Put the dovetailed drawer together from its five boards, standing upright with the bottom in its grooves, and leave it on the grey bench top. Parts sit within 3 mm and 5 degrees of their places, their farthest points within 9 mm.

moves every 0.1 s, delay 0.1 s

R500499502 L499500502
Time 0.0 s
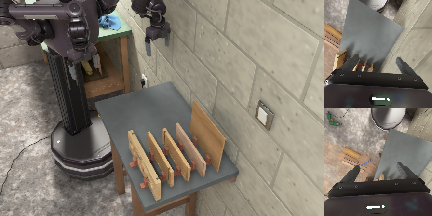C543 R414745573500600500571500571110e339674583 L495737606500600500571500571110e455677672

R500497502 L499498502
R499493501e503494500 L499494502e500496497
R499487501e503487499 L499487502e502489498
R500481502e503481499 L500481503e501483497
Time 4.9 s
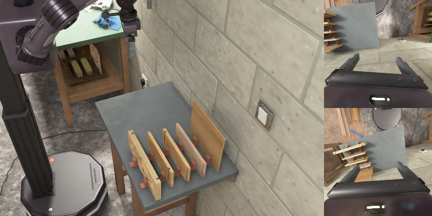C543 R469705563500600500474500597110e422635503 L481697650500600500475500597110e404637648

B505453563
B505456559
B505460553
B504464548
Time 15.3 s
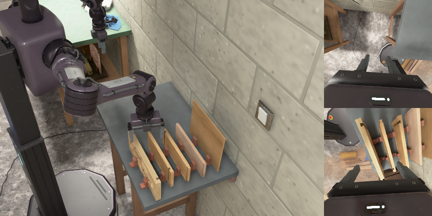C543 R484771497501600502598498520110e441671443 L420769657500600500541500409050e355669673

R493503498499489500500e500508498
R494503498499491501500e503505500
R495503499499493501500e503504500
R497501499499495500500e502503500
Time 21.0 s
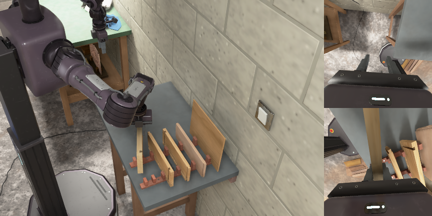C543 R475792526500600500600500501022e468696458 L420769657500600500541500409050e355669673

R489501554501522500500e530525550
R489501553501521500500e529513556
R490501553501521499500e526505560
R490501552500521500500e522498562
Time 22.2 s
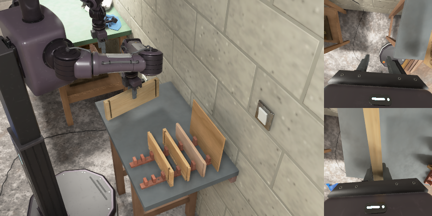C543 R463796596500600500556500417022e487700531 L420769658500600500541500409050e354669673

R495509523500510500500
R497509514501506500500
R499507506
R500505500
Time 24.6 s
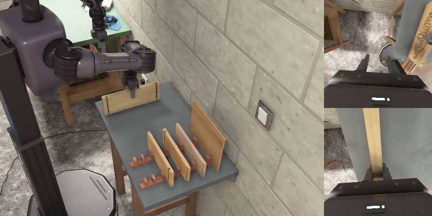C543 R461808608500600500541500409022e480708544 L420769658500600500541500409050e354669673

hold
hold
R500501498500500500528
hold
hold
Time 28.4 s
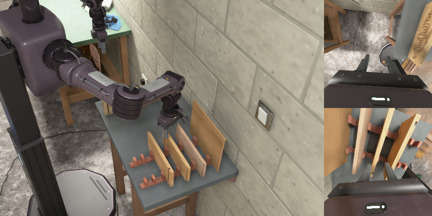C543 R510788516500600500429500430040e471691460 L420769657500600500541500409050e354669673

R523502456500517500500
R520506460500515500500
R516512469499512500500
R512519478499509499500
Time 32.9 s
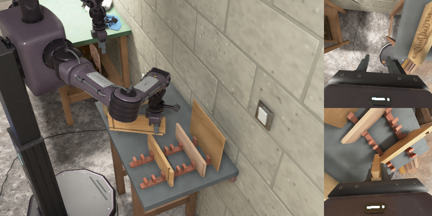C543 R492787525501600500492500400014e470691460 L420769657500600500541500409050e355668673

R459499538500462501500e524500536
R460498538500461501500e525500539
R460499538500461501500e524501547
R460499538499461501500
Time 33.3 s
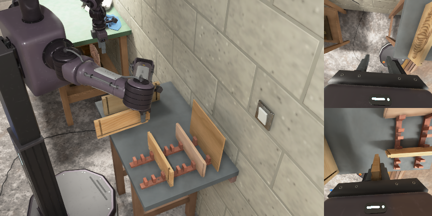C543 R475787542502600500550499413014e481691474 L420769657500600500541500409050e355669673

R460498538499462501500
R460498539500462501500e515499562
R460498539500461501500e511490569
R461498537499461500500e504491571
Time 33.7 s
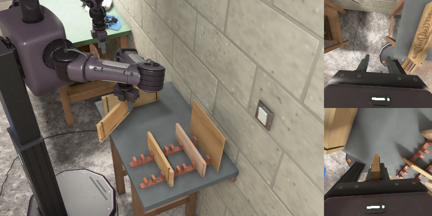C543 R458787560501600501590499457014e489691499 L420769658500600500541500409050e354669673

R462499537499463500500e496497566 Le503499500
R463501535499464501500e492501561
R468503529500469500500
R475505523500476500500
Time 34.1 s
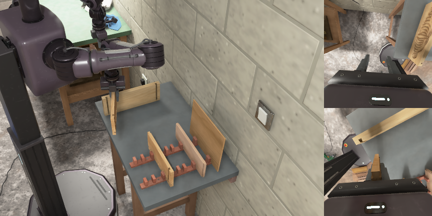C543 R442787576501600500599500514014e488689528 L420769658500600500541500409050e354668673

R483506515500484500500
R491507508500491500500
R496506502500496500500
R499504499
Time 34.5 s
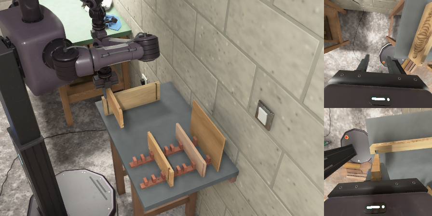C543 R433790584501600500592499540014e484691541 L420769658500600500541500409050e354669673

hold
hold
hold
R500499499
R500501499498500500500
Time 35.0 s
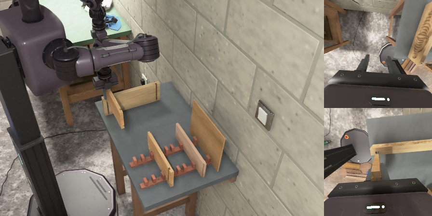C543 R433791585500600501591499541014e484692541 L420769658500600500541500409050e354669673

R500503498
R501505498
R501507498
R500508498
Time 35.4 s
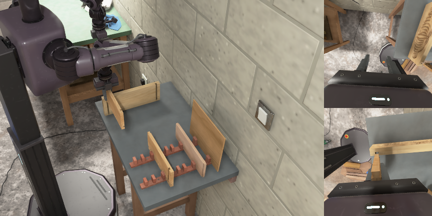C543 R434794585500600499591500541014e484693542 L420769658500600500541500409050e354669673

R499508499
R499508499
R500508499499501499500
R500509498
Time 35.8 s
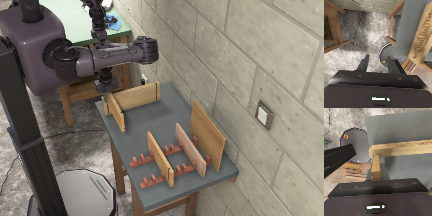C543 R433797585500600500591500541014e483696542 L420769658500600500541500409050e354669673

R500510498498500499500
R501512498
R500515498
R500518498
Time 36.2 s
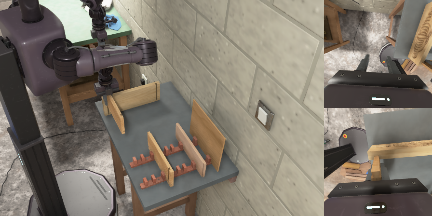C543 R433802585500600499591500541014e483698543 L420769658500600500541500409050e354669673

R500521498
R500523498
R500524498
R500524498
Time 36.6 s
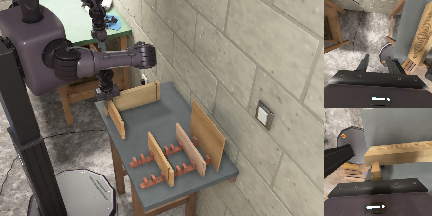C543 R433811585500600499591500541014e481703544 L420769658500600500541500409050e354669673

R500523498
R500522498
R500520498
R500517498
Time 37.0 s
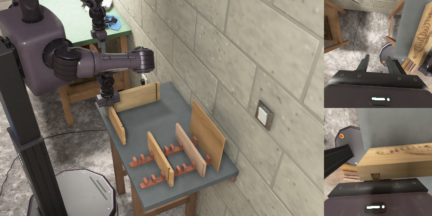C543 R433821585500600499591500541014e480709545 L420769658500600500541500409050e354669673

R500512498
R500511498
R500508498
R500505498499500499500
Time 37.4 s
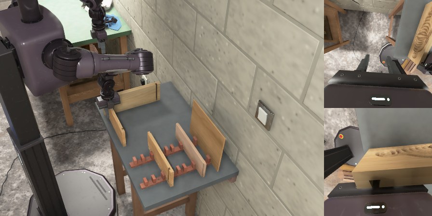C543 R433823585500600499591500541014e479711545 L420769657500600500541500409050e355668673

R500502499
R500500499
R500499499
hold
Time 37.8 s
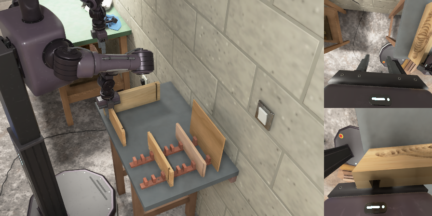C543 R433822585500600499591500541014e479711545 L420770658500600500541500409050e354669673

R500499499500500500500
hold
hold
R500500499500501500526
hold
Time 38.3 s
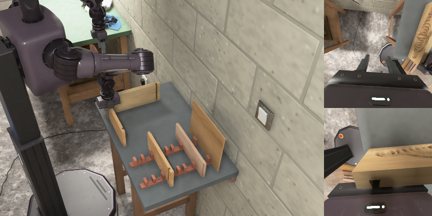C543 R433823585500600499591500541014e479711545 L420769658500600500541500409050e354669673

R500500499500500500500
hold
hold
hold
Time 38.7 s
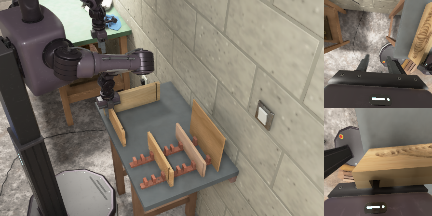C543 R433823585500600500591500541023e479711544 L420769658500600500541500409050e354669673

hold
hold
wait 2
R499496499
R499491499
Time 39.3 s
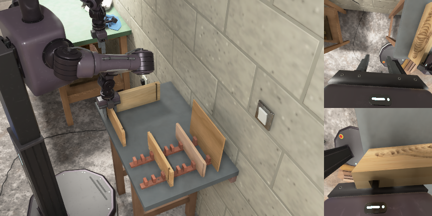C543 R433822585500600499591500541040e479711544 L420769658500600500541500409050e354669673

R500482498
R500474498
R500465499e506478499
R500458499e507472498
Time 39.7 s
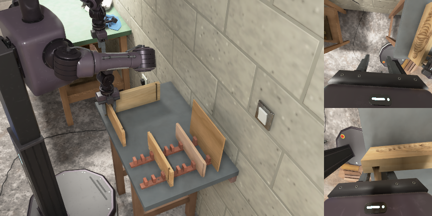C543 R433813585500600499591500541040e481707544 L420769658500600500541500409050e354669673

R503457496
R506461492
R512469485
R519477478
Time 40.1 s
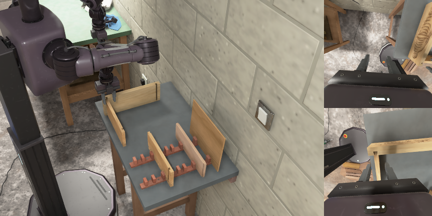C543 R435795583500600500591500541040e484695540 L420769658500600500541500409050e354668673

R526486470
R531493464
R534496461
R535498460
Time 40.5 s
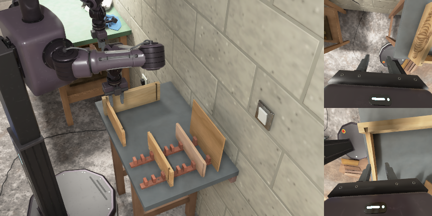C543 R448790569500600500591500541040e490688522 L420769658500600500541500409050e354669673

R535499460
R535499460e492492441
R535498459e486497440
R535498460e481506441
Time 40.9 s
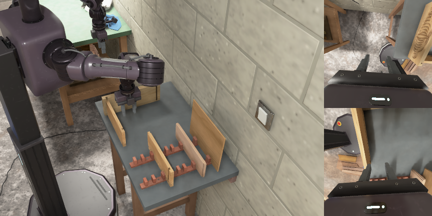C543 R464789552500600500591500541040e489685495 L420769657500600500541500409050e354669673

R535499459
R535500460
R532502464
R528506468
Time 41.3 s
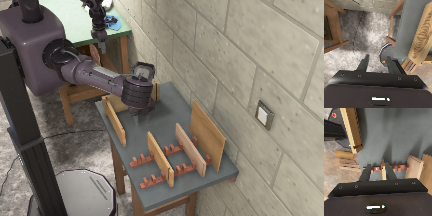C543 R479789534500600500591500540040e478688470 L420769657500600500541500409050e354669673

R522513475
R515520482
R509527490
R504532496e506510508
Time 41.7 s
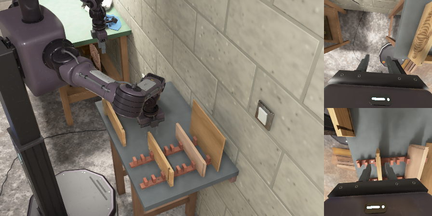C543 R488796524500600499591500541040e472690462 L420769657500600500541500409050e354669673

R500534499
R498534500
R499530500501500499500
R498525499
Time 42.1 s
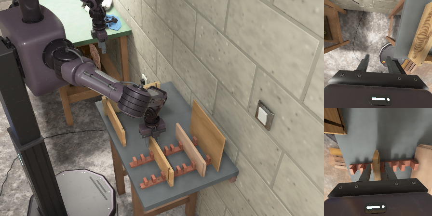C543 R489812524500600499591500541040e476694467 L420769657500600500541500409050e354669673

R499518500
R499512501
R499507500
R499503500
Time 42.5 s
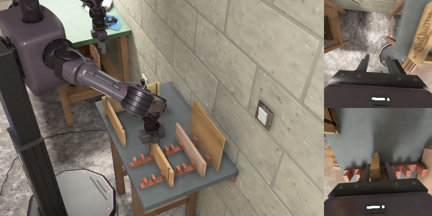C543 R489819524500600500591500541040e478697471 L420769657500600500541500409050e354668673

hold
hold
hold
R499502499500500500460
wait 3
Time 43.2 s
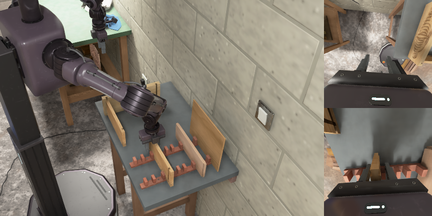C543 R489819524500600500591500541040e478698471 L420769657500600500541500409050e355669673

hold
hold
hold
hold
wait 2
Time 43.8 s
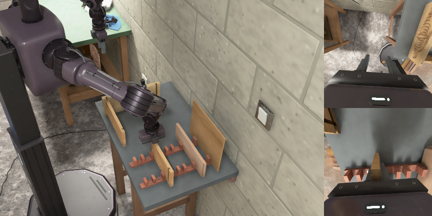C543 R489819524500600500591500541014e478698471 L420769657500600500541500409050e355669673

R499498499
R499492499
R500480500
R499469502
R497459504
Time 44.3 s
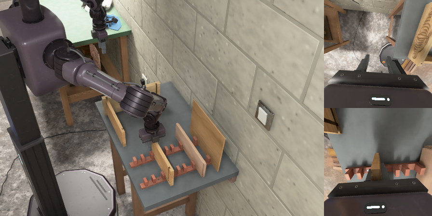C543 R489816524500600500591500541014e477696469 L420769657500600500541500409050e354669673

R496453507
R495454513
R496460521
R498468531
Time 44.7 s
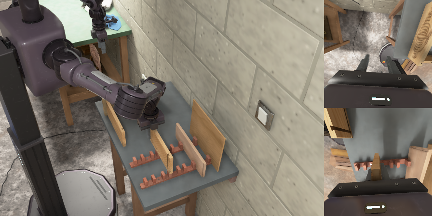C543 R488797527500600501591499540014e473692463 L420769657500600500541500409050e354668673

R500477539e524492534
R503487547e528493547
R505494553e527496554
R505497555e522499558
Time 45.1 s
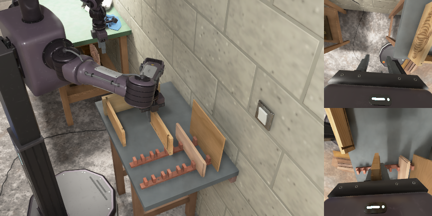C543 R488787544500600500591500541014e482689476 L420769657500600500541500409050e355668673

R505498555e517499558
R505498555
R505498555
R505498555
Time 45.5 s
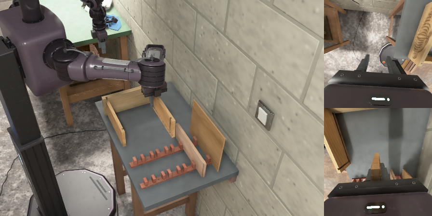C543 R491787569500600500591500541014e490689501 L420769658500600500541500409050e354669673

R505498555
R506498554
R506499552
R505502544
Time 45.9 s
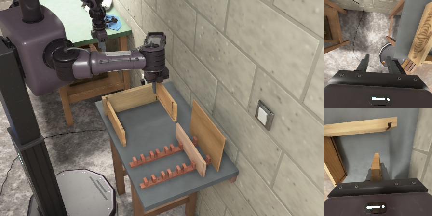C543 R494787594500600500591500541014e489690525 L420769658500600500541500409050e354669673

R503504535
R503506522
R502507512
R501506504
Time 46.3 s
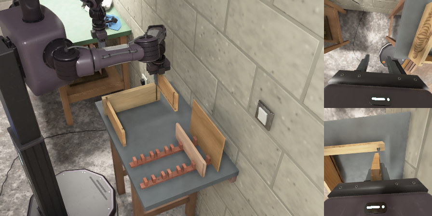C543 R496789610500600500591500541014e484693542 L420769658500600500541500409050e354669673

R500504499
hold
hold
hold
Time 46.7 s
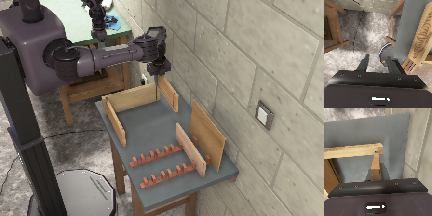C543 R496792612500600500591500541014e483694544 L420769658500600500541500409050e354669673

R499499498
R499501498
R500503498
R500504498
R499506497
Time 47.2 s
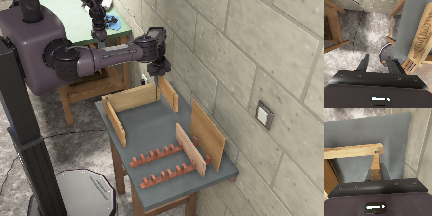C543 R496792612500600500591500541014e483695544 L420769658500600500541500409050e354669673

R499508497
R499509498
R499508498
R500508498
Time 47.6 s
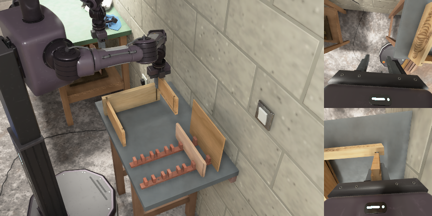C543 R496796612500600500591500541014e482697545 L420769658500600500541500409050e354669673

R500509498
R500510498498500499500
R500512498
R500515498
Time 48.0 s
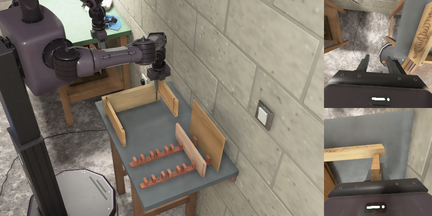C543 R496800612500600500591500541014e481699546 L420769658500600500541500409050e354669673

R500519498
R499522498
R500523498
R500524498
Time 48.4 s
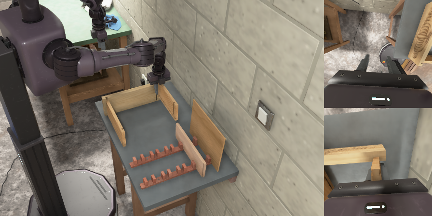C543 R496807612500600500591500541014e479703548 L420769658500600500541500409050e354669673

R500523497
R500523497
R500523497
R499520498
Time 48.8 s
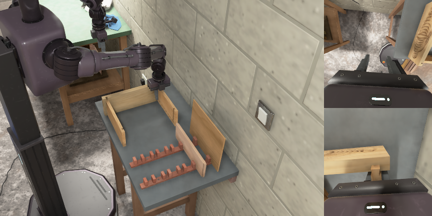C543 R496817612500600500591500541014e476709551 L420769658500600500541500409050e354669673

R500517497
R500513497
R500510497
R500508497
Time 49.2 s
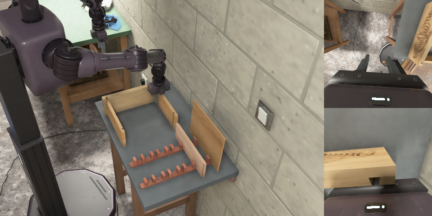C543 R496823612500600500591500541014e472713554 L420769657500600500541500409050e354668673

R500505497
R499502497500500500500
R499499497
hold
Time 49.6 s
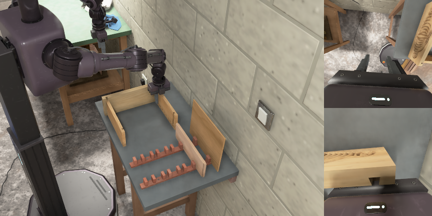C543 R496823612500600500591500541014e473713553 L420770658500600500541500409050e355669673

hold
R499499497501500500526
hold
hold
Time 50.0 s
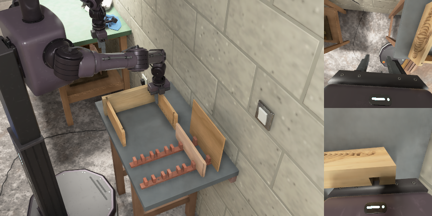C543 R496823612500600500591500541014e474713552 L420769658500600500541500409050e354669673

hold
hold
hold
hold
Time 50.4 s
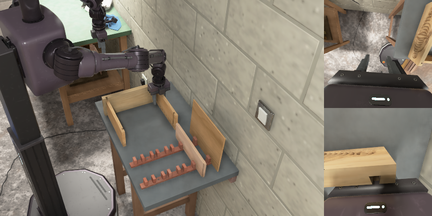C543 R496823612500600500591500541040e474713552 L420769658500600500541500409050e354669673

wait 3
R499500498
hold
hold
R499496498500500500496
R499492498
R500483499
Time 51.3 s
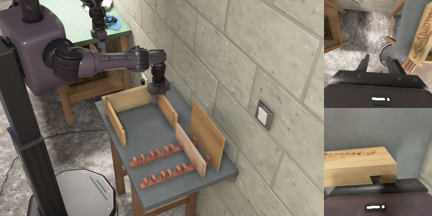C543 R496822612500600500591500541040e474712552 L420769658500600500541500409050e354669673

R499475498
R500467498
R500461497
R500458496
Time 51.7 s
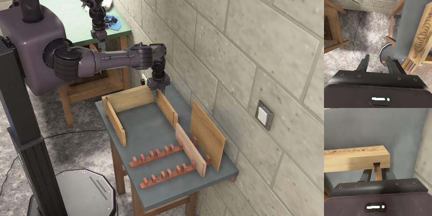C543 R496812612500600501591499541036e479706548 L420769658500600500541500409050e354669673

R502458494
R506461489
R511464483
R517468474
